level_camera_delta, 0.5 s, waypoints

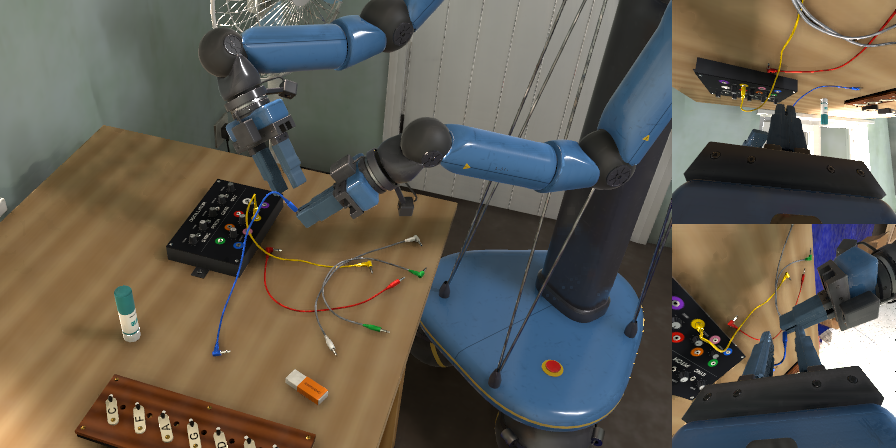R -54 720 961, 46 76 -45, 72 -62 -32, 32. L -20 762 931, -78 62 -4, -4 -11 -99, 2. Camera 867, 2 64 77, 100 -3 0

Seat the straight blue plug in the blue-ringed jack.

R501522467500499492500 L501500500500500500498
